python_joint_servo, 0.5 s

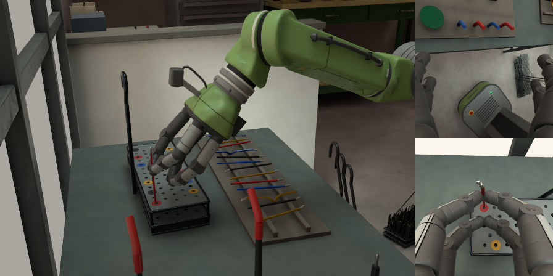R joints 25 16 43 53 22 -83 117, 690 -494 95, 59 -32 -74, -47 -88 0, 0, tips 18 -7 147, 18 7 147, -18 7 146, -18 -7 146. L joints -2 37 2 91 154 154 -166, 602 37 140, 11 -58 -81, -59 -69 41, 126, tips 18 74 147, 18 -74 147, -18 -74 147, -18 74 147. Torso joints 671. Base. Camera 1078 -1 394, -65 -67 -37, -71 70 -3
right.servo_j([0.442, 0.285, 0.751, 0.926, 0.383, -1.447, 2.034])
right.gripper.move(0.000)
right.move_thumb(0.018, -0.007, 0.147)
right.move_index(0.018, 0.007, 0.147)
right.move_middle(-0.018, 0.007, 0.146)
right.move_ring(-0.018, -0.007, 0.146)
left.servo_j([-0.030, 0.640, 0.043, 1.596, 2.688, 2.690, -2.894])
left.gripper.move(0.126)
left.move_thumb(0.018, 0.074, 0.147)
left.move_index(0.018, -0.074, 0.147)
left.move_middle(-0.018, -0.074, 0.147)
left.move_ring(-0.018, 0.074, 0.147)
torso.move(0.671)
base.move(0.000, 0.000, 0.000)

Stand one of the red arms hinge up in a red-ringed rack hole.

right.servo_j([0.441, 0.315, 0.732, 0.871, 0.395, -1.478, 2.046])
right.move_thumb(0.018, -0.004, 0.146)
right.move_index(0.018, 0.002, 0.145)
right.move_middle(-0.018, 0.003, 0.145)
right.move_ring(-0.018, -0.003, 0.145)
